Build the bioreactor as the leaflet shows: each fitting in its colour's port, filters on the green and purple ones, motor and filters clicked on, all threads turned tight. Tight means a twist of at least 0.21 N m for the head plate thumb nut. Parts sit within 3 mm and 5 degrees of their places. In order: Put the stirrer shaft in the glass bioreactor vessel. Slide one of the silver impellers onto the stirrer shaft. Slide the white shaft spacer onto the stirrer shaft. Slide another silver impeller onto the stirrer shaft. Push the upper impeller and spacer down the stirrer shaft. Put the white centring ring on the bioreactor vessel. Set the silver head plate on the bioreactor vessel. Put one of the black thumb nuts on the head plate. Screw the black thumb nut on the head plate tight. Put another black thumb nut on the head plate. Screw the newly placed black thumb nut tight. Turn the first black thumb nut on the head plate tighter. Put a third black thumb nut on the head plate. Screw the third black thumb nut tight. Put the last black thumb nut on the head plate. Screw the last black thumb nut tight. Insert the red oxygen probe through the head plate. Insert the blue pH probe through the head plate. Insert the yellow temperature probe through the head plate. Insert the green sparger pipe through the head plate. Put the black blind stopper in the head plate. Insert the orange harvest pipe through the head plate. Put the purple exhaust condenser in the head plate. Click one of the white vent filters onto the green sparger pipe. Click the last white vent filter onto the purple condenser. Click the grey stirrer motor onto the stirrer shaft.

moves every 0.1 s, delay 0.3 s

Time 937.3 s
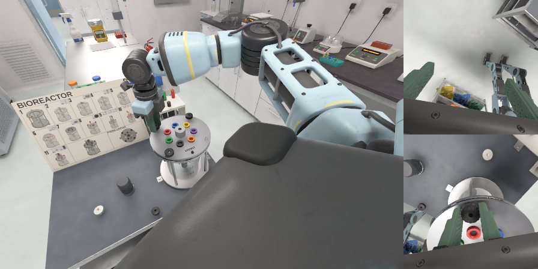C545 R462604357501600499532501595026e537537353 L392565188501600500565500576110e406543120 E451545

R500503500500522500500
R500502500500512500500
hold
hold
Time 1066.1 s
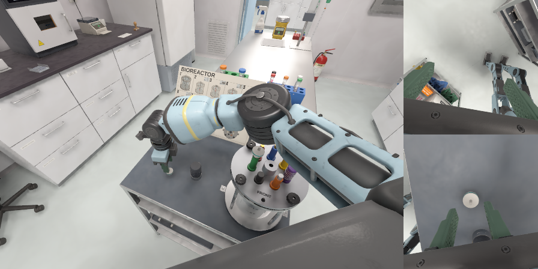C546 R470643342501600499511501599042e535557315 L388565256500600499596500528110e362543192 E484546

R500520500
R500514500
R500508500
R500504500
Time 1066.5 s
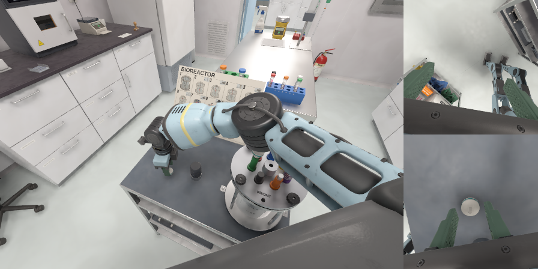C546 R470652342501600499511501599042e531564313 L388565256500600499596500528110e362543192 E484546

R500501501
hold
hold
R500500500500500500474
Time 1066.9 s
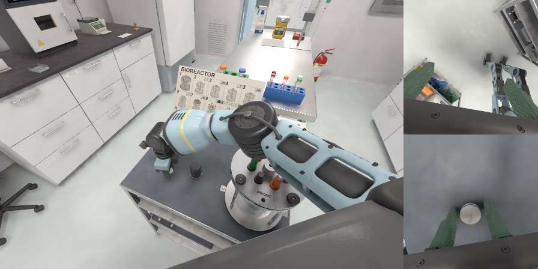C546 R470655342501600499511501599042e531566312 L388565256500600499596500528110e362543192 E484546

hold
hold
hold
hold
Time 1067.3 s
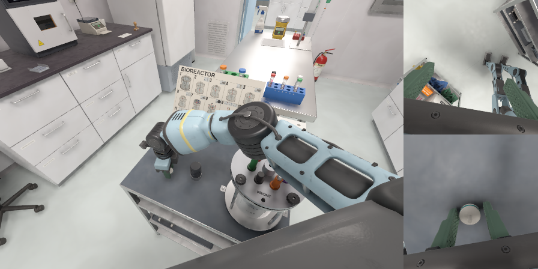C546 R470655342501600499511501599032e531566312 L388565256500600499596500528110e362543192 E484546

hold
R502492499
R506481497
R516469494500501500500
R526461490500502500500e535460516
R533455488500502500500e540454514
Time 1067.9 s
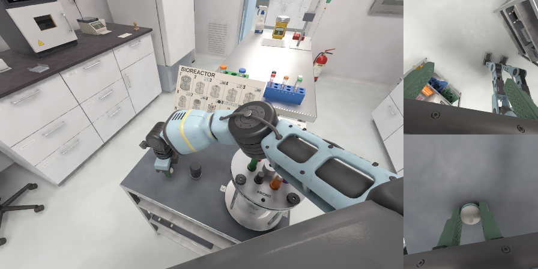C546 R470652342501600500511500599028e533562314 L388565256500600499596500528110e362543192 E484546

R536452486499502500500e543456510
R537452484499502500500e545459506
R538451485499502500500e544461501
R539452484499502499500e544464496
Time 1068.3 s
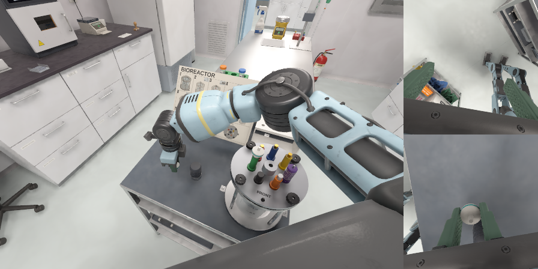C546 R482635338500600500514500599028e550544320 L388565256500600499596500528110e362543192 E484546

R539452484499503499500e546467492
R540453484e547468488
R541454484499502500500
R541455484500503500500
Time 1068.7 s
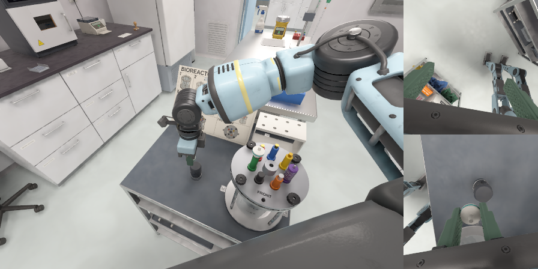C546 R496616331500600500516500599028e566531320 L388565256500600499596500528110e362543191 E484546

R542456483500503499500
R543457483499502499500e547483475
R544458483499502499500e547487472
R547460481499503499500e550492468
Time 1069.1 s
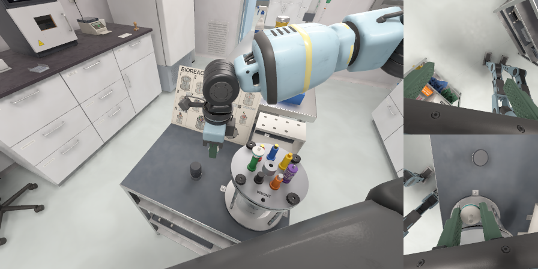C546 R514597324499600500520500598028e587519314 L388565256500600499596500528110e362543192 E484546

R549465480499503500500e551506468
R552477479499503500500e551521469
R552491480499503499500e547532471
R539512486500502499500e535533478
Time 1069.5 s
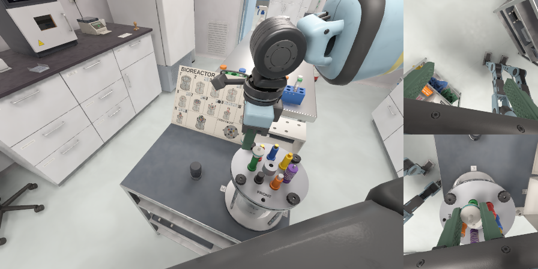C546 R536577315499600500524501597028e613515298 L388565256500600500596500528110e362543192 E484546

R523530491
R510528496500501499500
R503519499
R501509500
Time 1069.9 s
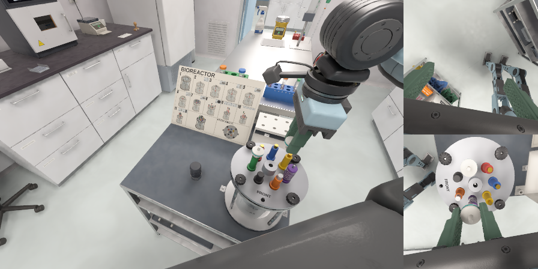C546 R553575308499600499527501596028e627525289 L388565256500600499596500528110e362543192 E484546

hold
R500500500
hold
R500501500
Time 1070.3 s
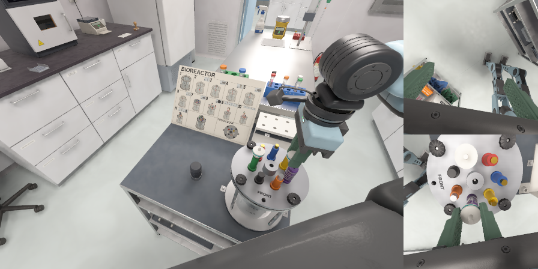C546 R556584306500600500528500596028e630530288 L388564256500600499596500528110e362543191 E484546

R505503499
R509505497
R508507497
R505509498
R502510500499500500500
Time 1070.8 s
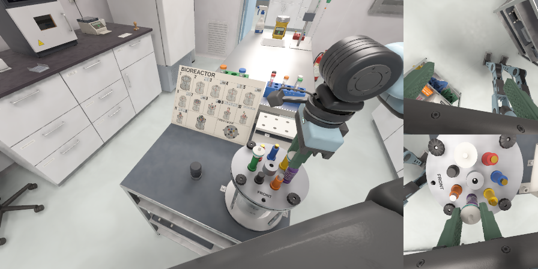C546 R557585306500600499528501596028e632532286 L388565256500600499596500528110e362543191 E484546

R501510500
R500510500
R500513500
R500516500
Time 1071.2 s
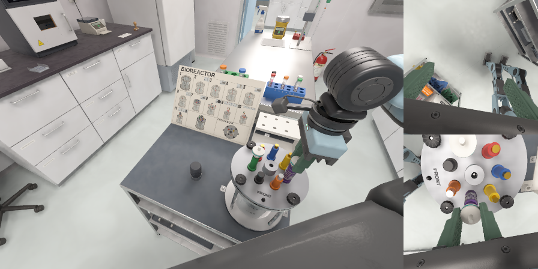C546 R559588305500600499528501596028e633534285 L388564256500600499596500528110e362543192 E484546

R500518500
hold
hold
hold
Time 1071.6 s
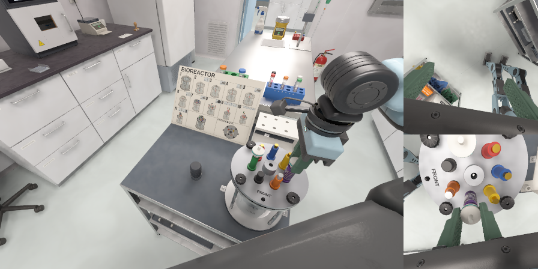C546 R559589306500600500528500596028e633535286 L388565256500600500596500528110e362543192 E484546

R500510500
R500505500
R500500500
R500497500
hold
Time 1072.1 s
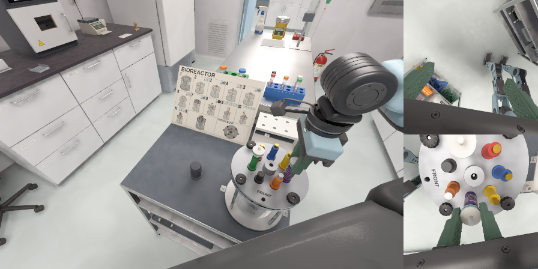C546 R559589306500600499528501596028e633535286 L388565256500600499596500528110e362543192 E484546

hold
R500499500
hold
hold
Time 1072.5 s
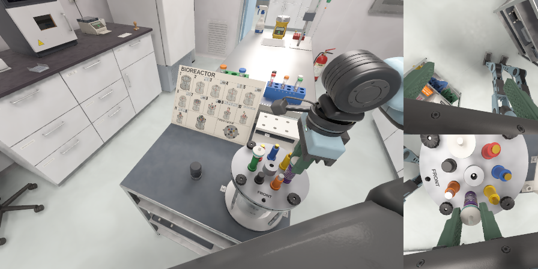C546 R559588305500600499528501596028e633535285 L388564256500600499596500528110e362543191 E484546

R500502500
R499504500
hold
R500501500500500500514
hold
